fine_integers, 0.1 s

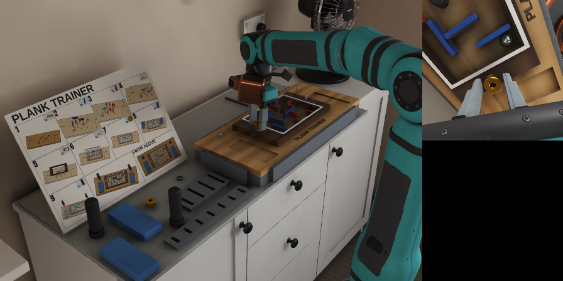R 540 26 106, 0 0 -100, -99 -13 0, 34. Camera -563 661 792, 79 -35 -50, -42 -91 -3
53975,2561,10589,-23589,20749,-25,3450

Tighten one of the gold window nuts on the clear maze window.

53958,2565,10601,-23504,20856,-14,50
